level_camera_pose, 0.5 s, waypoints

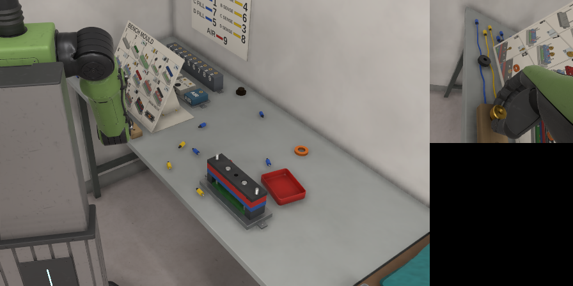R -355 1041 1602, -1 100 3, -8 -3 100, 18, tips 15 31 124, 24 65 125, 7 64 125, -10 42 56. Base. Camera 1085, 1 60 80, 100 -2 0
R411760651499600503492497600018t500500500i500500500m500500500r500500500 B500500500

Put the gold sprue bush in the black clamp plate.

R412749650500600504492496600004t502515495i499492498m500493497
